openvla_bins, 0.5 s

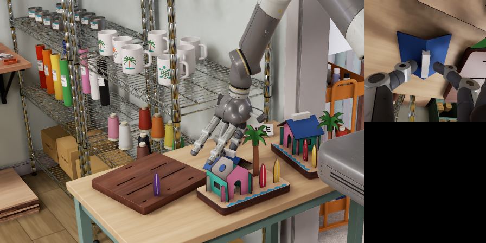R 138 80 1831, -14 89 43, -66 24 -71, 30, tips 0 -28 176, 30 125 157, 0 25 178, -30 125 157. Camera 837, -4 -92 -38

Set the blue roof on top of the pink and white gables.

128 130 128 128 128 128 15 128 135 128 128 128 128 128 122 128 128 128 128
